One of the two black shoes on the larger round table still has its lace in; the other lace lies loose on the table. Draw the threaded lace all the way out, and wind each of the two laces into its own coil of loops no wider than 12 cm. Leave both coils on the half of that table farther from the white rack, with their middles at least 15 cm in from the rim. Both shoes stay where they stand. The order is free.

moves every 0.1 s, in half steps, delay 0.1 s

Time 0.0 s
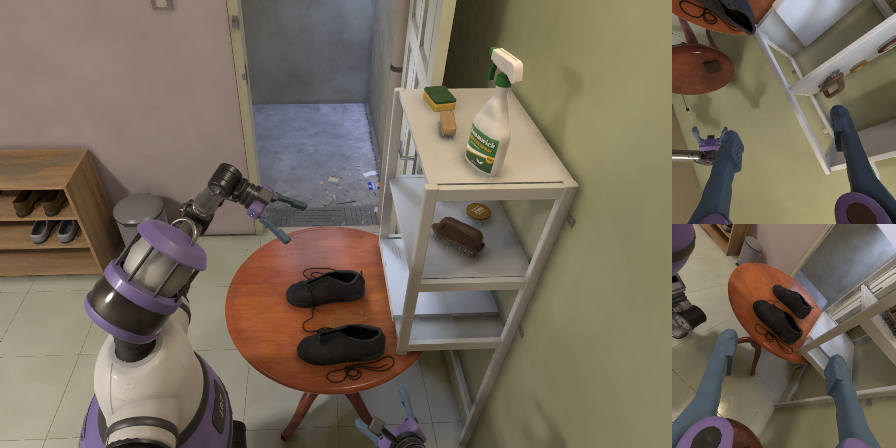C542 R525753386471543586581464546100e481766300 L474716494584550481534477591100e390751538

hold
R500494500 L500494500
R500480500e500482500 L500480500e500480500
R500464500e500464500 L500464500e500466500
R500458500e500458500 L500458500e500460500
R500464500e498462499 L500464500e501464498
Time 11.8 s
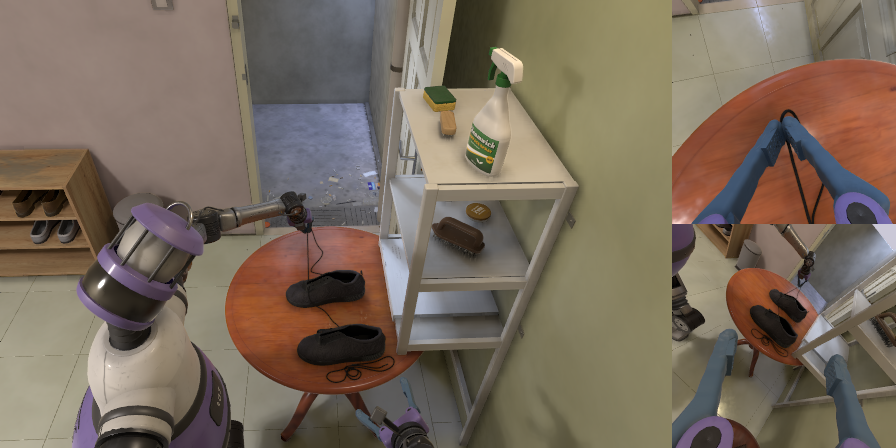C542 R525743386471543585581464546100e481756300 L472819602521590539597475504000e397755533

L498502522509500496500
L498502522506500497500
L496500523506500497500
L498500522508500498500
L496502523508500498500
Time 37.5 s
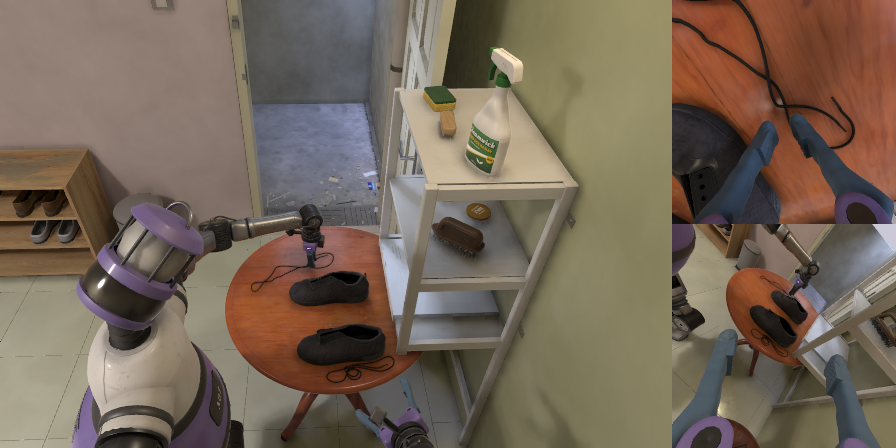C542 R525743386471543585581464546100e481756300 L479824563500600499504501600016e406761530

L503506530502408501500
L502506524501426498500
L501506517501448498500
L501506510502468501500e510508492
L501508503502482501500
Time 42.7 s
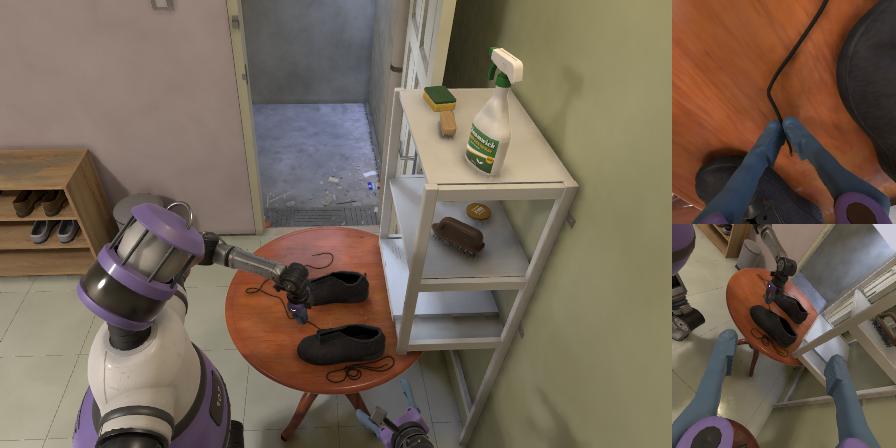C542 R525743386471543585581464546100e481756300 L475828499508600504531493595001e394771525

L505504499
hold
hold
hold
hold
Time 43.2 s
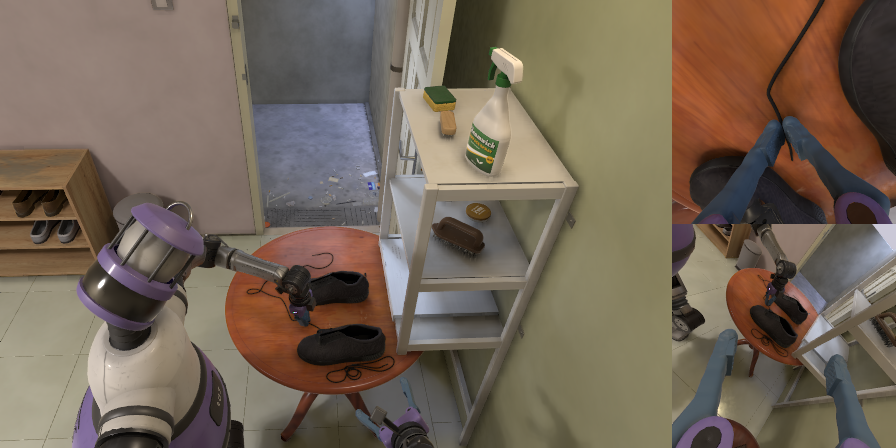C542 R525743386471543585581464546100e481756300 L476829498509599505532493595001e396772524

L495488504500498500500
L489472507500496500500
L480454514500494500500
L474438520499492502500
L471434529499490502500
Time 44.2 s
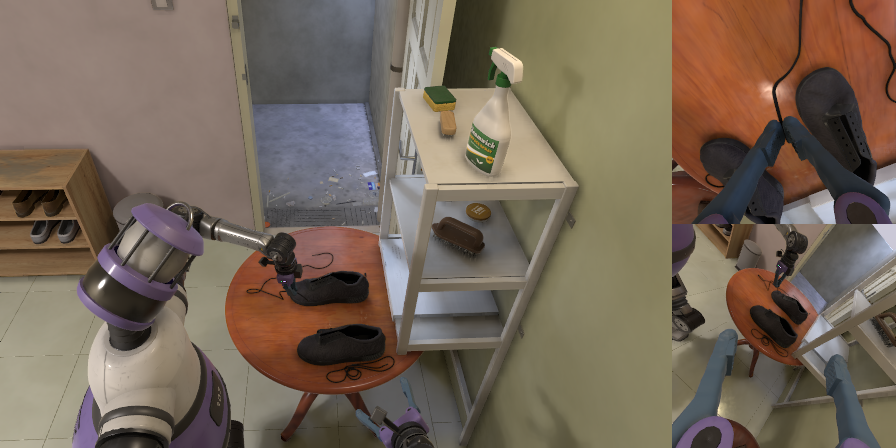C542 R525743386471543586581464546100e482757300 L465805513511599508510490599001e384753534

L471446569508468491500e448498490
L469444577508468491500
L467448580508466491500
L468454578508466491500
L471470576508466491500
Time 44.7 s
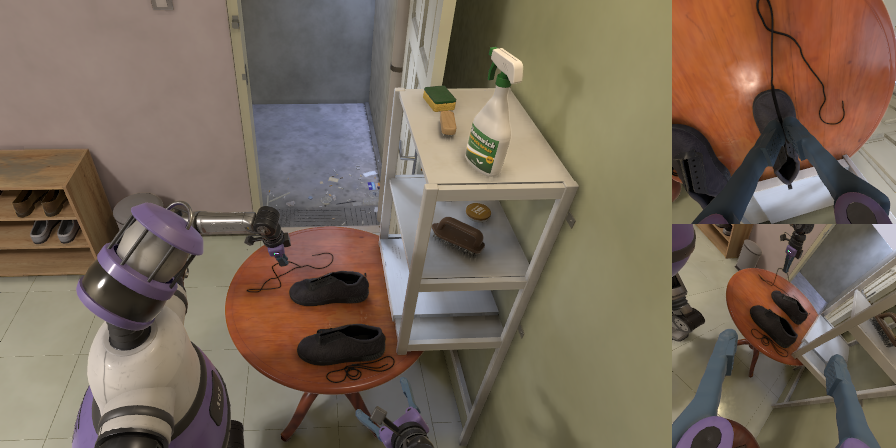C542 R525743386471543586581464546100e481756300 L457790533517597519479485597001e371753531

L475486574508466491500
L481504572505466491500
L485518572502466492500
L489532570501466491500
L491542567499466490500
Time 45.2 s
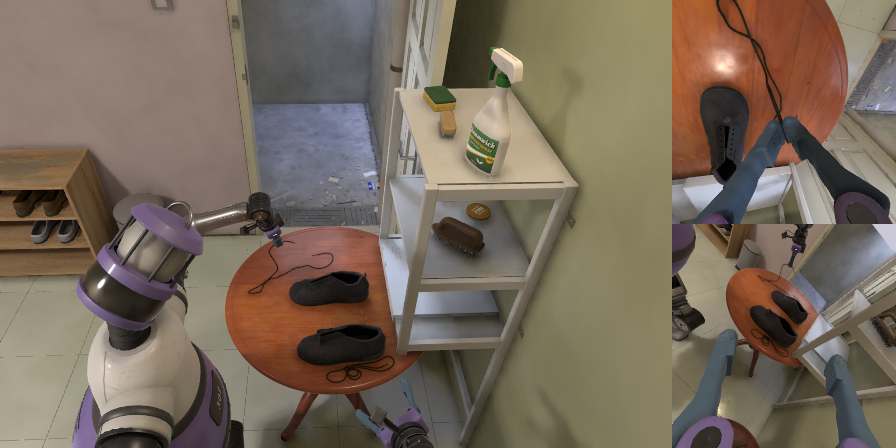C542 R525743386471543586581464546100e481756300 L451790555517594528445485582001e365760526

L493548563499466490500
L497552561501468491500
L500550556502468489500
L500550551501468491500
L502554548496474495500
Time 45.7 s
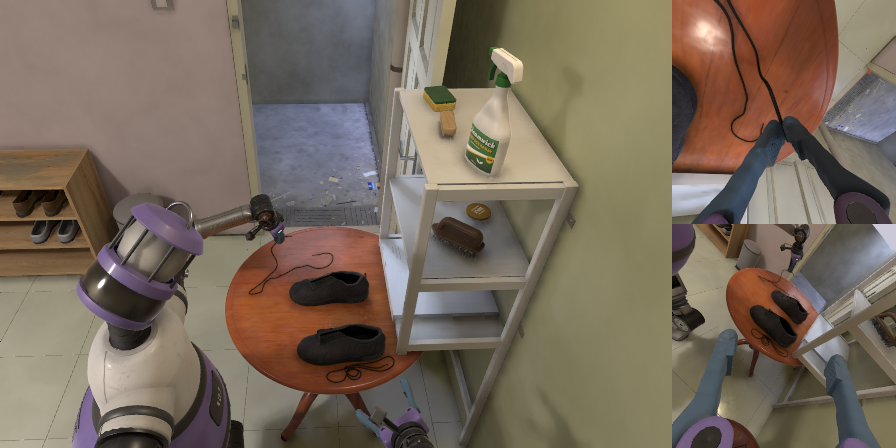C542 R525743386471543586581464546100e481756300 L450804571516593533421492561001e367765524

L506556545489480498500
L511558541486482501500
L513562538485484503500
L515562534485484503500
L514560531483484501500
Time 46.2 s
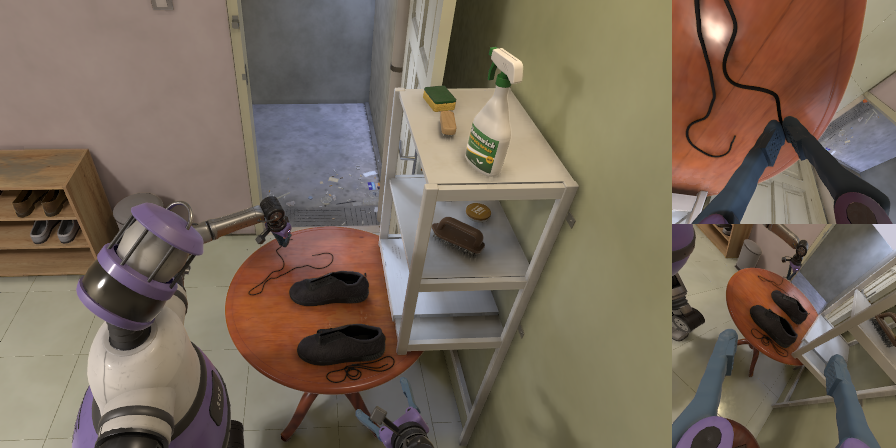C542 R525743386472543586581464545100e481756300 L452819582510597524412497548001e377766526

L511548525487488502500
L509534517493492500500
L505516508496494500500
hold
hold
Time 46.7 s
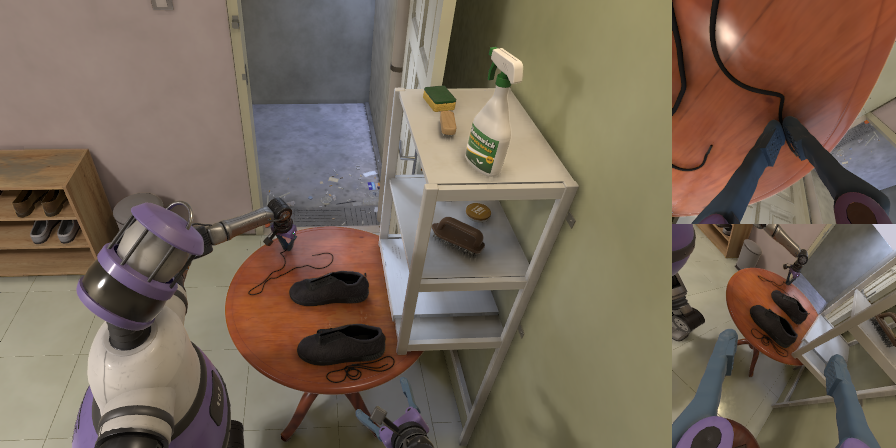C542 R525743386471543585581464546100e481756300 L454829586507599515408501540001e389767527

L500500500
hold
L500500500500502500519
hold
hold
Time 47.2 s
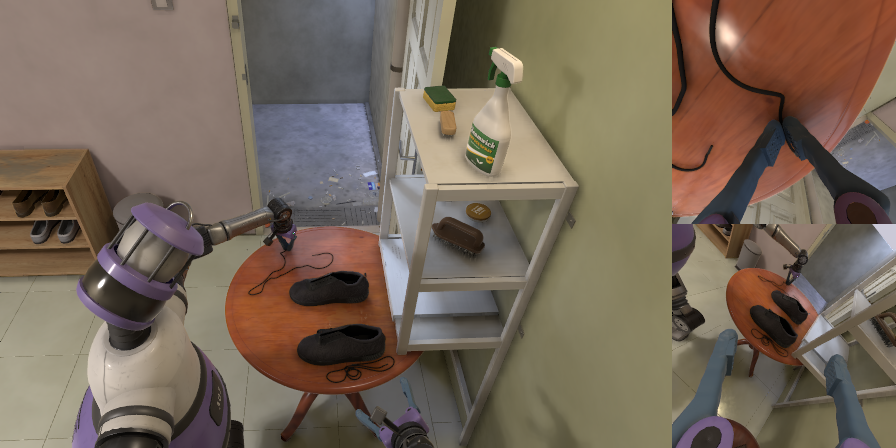C542 R525743386471543585581464546100e481756300 L454829586507599515409501541001e389767527

hold
hold
hold
L500492500
L502480501
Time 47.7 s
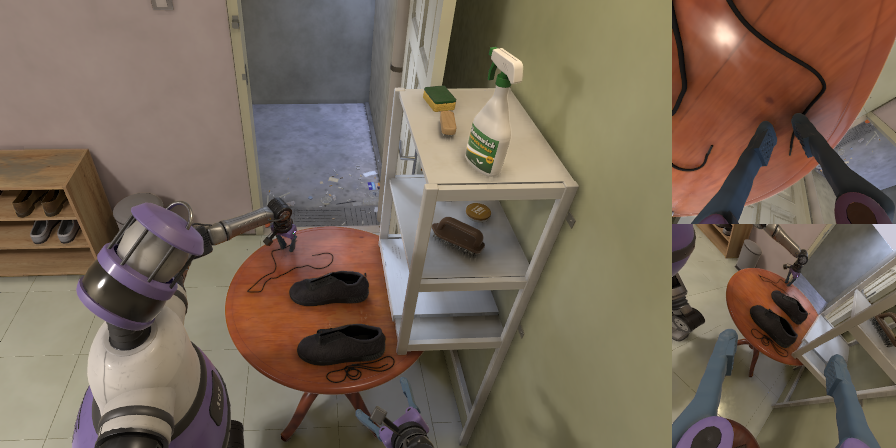C542 R525743386471543585581464546100e481756300 L454829586507599515409501541020e389767527

L500472500500488500518
L498470496496466500500
L497476494490444501500e520506498
L497486494487424502500
L498494492487412502500
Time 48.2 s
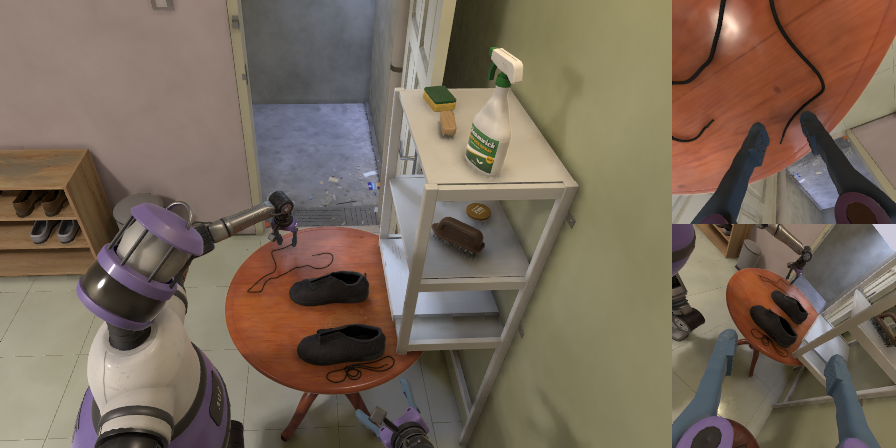C542 R525743386471543586581464546100e481756300 L454822586503599512401502510038e390766528

L498494492487408499500
L498496492489408496500e527514490
L498496492489408496500e513508494
L498498492491408495500
L497498494497408498500e497504498
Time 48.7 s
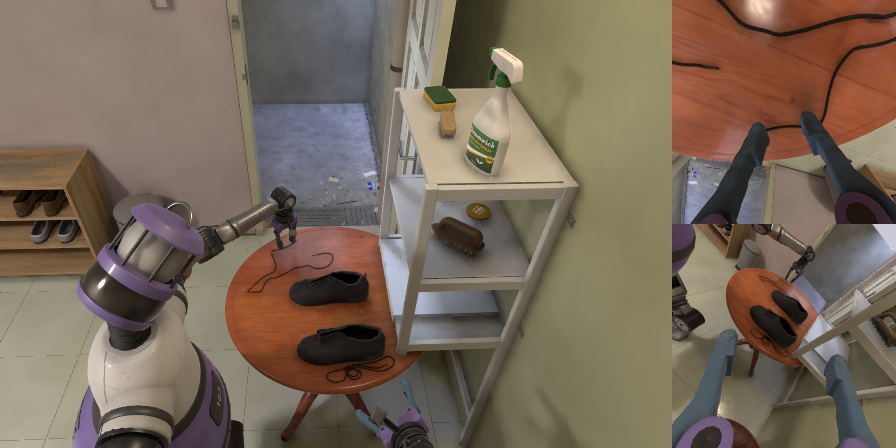C542 R525743386471543585581464546100e481756300 L453820584500600501429500430038e397769526

L498498492500408500500e494502499
L497498494500406500500e489496503
L497500494500412500500
L499502495499422502500
L499502495499436502500
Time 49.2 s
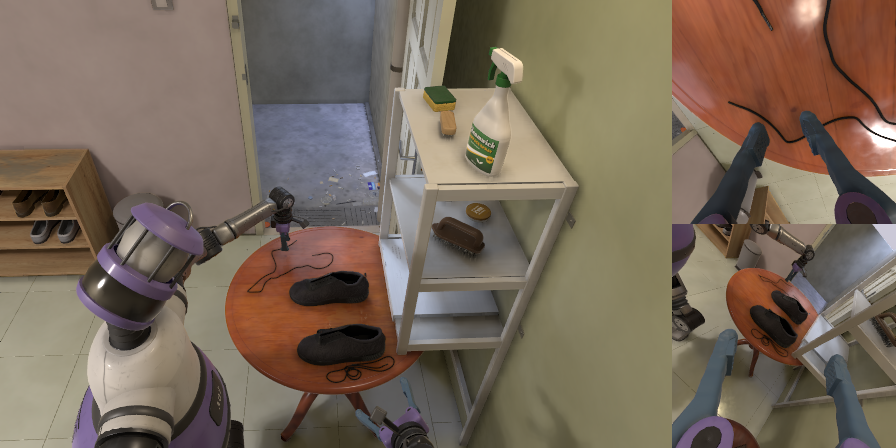C542 R525743386471543586581464546100e481756300 L453820582500600500506500400038e395770526

L499500497500456500500
L499500497500474500500
hold
L500500500500498500500
hold
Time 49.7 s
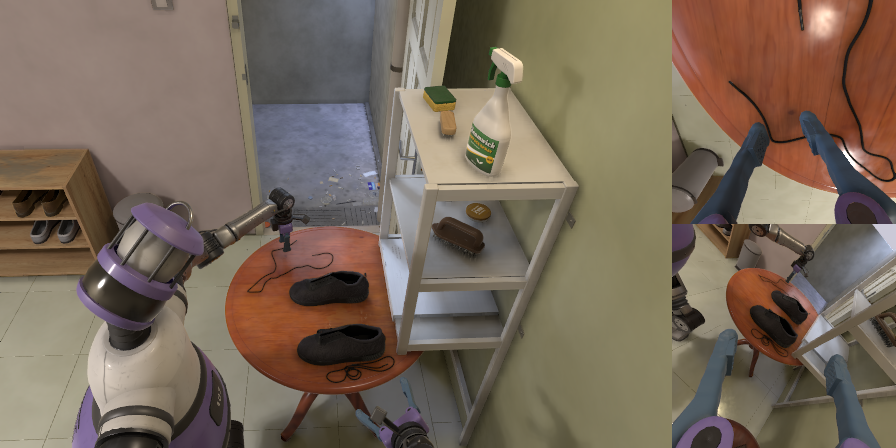C542 R525743386471543585581464546100e481756300 L452820581500600500535500407038e396772524

hold
L483512509500496500495
L467526517500490500500
L460532521500490500500
L464532518500492500500
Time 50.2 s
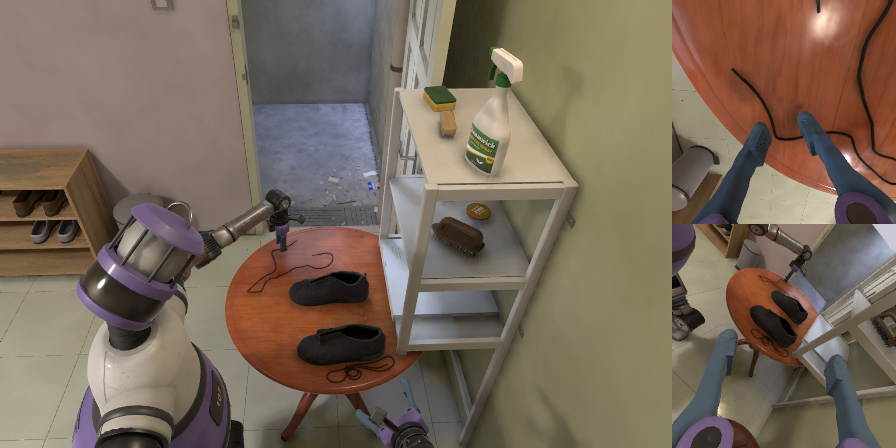C542 R525743386471543586581464546100e481756300 L447825584500600500541500409033e394772524

L478530510500498500500
L492526502500514500517
L499516495502550501500
L501504487502584501500
L502498485501600498500
